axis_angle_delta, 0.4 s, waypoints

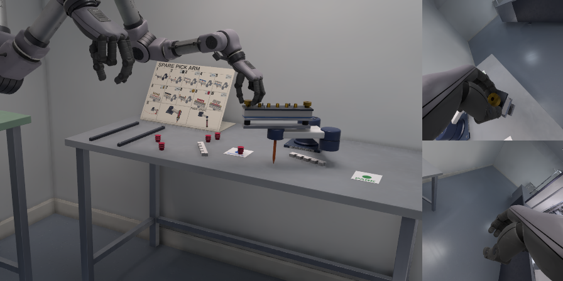R 479 -320 408, 0 0 -100, 100 -1 0, 32, tips 15 23 124, 23 71 125, 5 71 125, -11 40 66, -27 37 59. L 489 399 236, -1 -1 -100, -100 6 1, 30, tips 14 -24 124, 22 -69 125, 5 -70 125, -12 -41 59, -27 -38 54. Base. Camera 1105 -1107 564, -43 86 -28, 89 45 3

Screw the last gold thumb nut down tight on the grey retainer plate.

right position: 0.0 0.0 0.1; rotation: -0.22 0.14 0.97 0.3; gripper: 3.2; thumb: 0.0 -0.1 0.0; index: 0.0 -0.1 0.0; middle: 0.0 0.0 0.0; ring: 0.0 0.1 -0.1; little: 0.0 0.0 0.0
left position: 0.2 0.1 0.0; rotation: 0.01 0.00 1.00 46.2; gripper: 3.2; thumb: 0.0 0.0 0.0; index: 0.0 0.0 0.0; middle: 0.0 0.0 0.0; ring: 0.0 0.1 0.5; little: 0.0 0.1 0.4
base: 0.0 0.1 0.0
